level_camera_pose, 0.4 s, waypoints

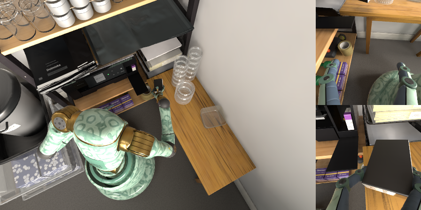R -23 1041 510, -32 52 79, 92 -3 39, 52, tips 0 -4 96, 0 59 89. L -262 1049 358, 73 58 37, 45 0 -89, 83, tips 0 50 96, 0 -49 97. Camera 1131, 0 93 36, 100 0 0
R494760377468552579592497539052t500500500i500500500 L435762339573558537545500411083t500500500i500500500

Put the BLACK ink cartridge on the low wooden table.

R500765378462551577592516535037t500527473i500472507
